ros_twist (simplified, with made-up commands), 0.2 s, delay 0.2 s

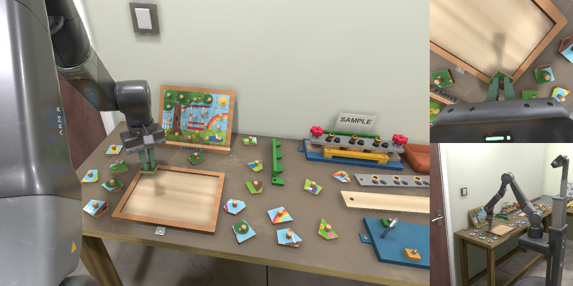R 527 87 845, 0 0 -100, -65 76 0, 11. Base. Camera 27 -186 1331, 79 12 -60, 16 -99 2

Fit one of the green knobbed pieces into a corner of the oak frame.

twist: {linear: {x: -0.004, y: -0.004, z: -0.010}, angular: {x: 0.00, y: 0.00, z: 0.00}}
gripper: {position: 0.000}
cmd_vel: {linear: {x: 0.000, y: 0.000}, angular: {z: 0.00}}
